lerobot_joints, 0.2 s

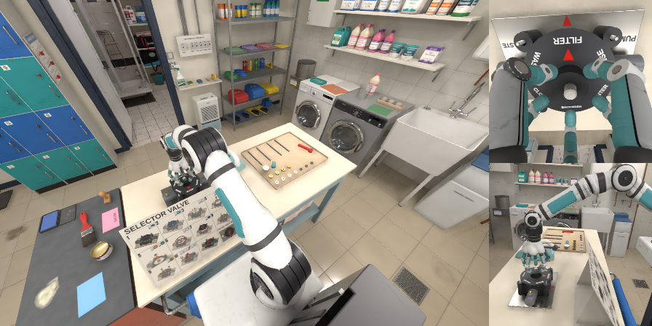R joints -7 51 71 1 58 -27, 717 83 129, -1 1 -100, 83 56 -1, 65, tips 0 -40 146, 39 -13 147, 24 33 147, -24 33 147, -39 -13 147. Torso joints 767. Base. Head -33 44. Camera 12 142 856, 59 -39 -70, -55 -83 0
{"j1.pos": -7.0, "j2.pos": 51.1, "j3.pos": 71.2, "j4.pos": 0.5, "j5.pos": 58.1, "j6.pos": -27.1, "grip.pos": 41, "thumb_x.pos": 0.0, "thumb_y.pos": -40.1, "thumb_z.pos": 146.1, "index_x.pos": 38.8, "index_y.pos": -12.9, "index_z.pos": 146.9, "middle_x.pos": 24.1, "middle_y.pos": 33.0, "middle_z.pos": 146.5, "ring_x.pos": -23.8, "ring_y.pos": 32.8, "ring_z.pos": 146.7, "little_x.pos": -38.9, "little_y.pos": -12.9, "little_z.pos": 147.0, "t1.pos": 766.6, "forward.pos": 0.0, "left.pos": 0.0, "turn_left.pos": 0.0, "pan.pos": -33.5, "tilt.pos": 44.5}

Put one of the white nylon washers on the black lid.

{"j1.pos": -7.0, "j2.pos": 50.2, "j3.pos": 70.8, "j4.pos": 0.5, "j5.pos": 59.6, "j6.pos": -27.0, "grip.pos": 41, "thumb_x.pos": 0.0, "thumb_y.pos": -39.7, "thumb_z.pos": 145.3, "index_x.pos": 38.9, "index_y.pos": -13.0, "index_z.pos": 146.9, "middle_x.pos": 23.5, "middle_y.pos": 32.6, "middle_z.pos": 146.7, "ring_x.pos": -23.6, "ring_y.pos": 32.4, "ring_z.pos": 146.2, "little_x.pos": -38.7, "little_y.pos": -12.8, "little_z.pos": 147.0, "t1.pos": 766.5, "forward.pos": -0.1, "left.pos": -0.2, "turn_left.pos": 0.0, "pan.pos": -33.5, "tilt.pos": 44.5}
